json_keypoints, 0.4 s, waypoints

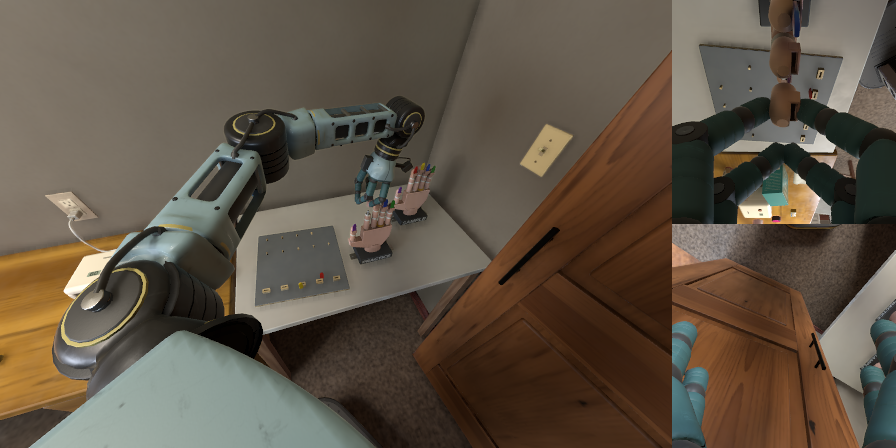R 398 -189 605, 0 0 -100, 0 100 0, 112, tips 19 -66 131, 19 66 131, -19 66 131, -19 -66 131. L 537 292 258, -25 17 -95, -57 -82 0, 12, tips 18 14 129, 19 -14 130, -19 -4 130, -19 5 130. Base. Head 39 46. Camera 117 51 651, 54 44 -72, 63 -78 0
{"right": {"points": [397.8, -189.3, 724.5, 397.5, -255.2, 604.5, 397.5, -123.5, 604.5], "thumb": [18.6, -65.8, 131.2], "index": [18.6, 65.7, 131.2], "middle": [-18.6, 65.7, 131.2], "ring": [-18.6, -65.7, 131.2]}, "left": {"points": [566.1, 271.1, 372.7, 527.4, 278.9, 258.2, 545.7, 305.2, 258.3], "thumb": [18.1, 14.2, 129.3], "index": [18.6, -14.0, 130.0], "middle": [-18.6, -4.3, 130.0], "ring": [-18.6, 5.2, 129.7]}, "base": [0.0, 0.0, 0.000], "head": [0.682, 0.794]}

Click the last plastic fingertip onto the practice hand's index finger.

{"right": {"points": [398.0, -189.1, 724.5, 397.6, -255.0, 604.5, 397.6, -123.3, 604.5]}, "left": {"points": [564.8, 270.0, 357.7, 529.8, 283.3, 243.3, 540.4, 300.2, 243.7], "thumb": [18.2, -6.8, 119.2], "index": [18.6, 19.4, 108.8], "middle": [-18.6, 27.0, 105.9], "ring": [-18.6, -25.8, 106.5]}, "base": [-0.2, 0.0, 0.000], "head": [0.679, 0.794]}
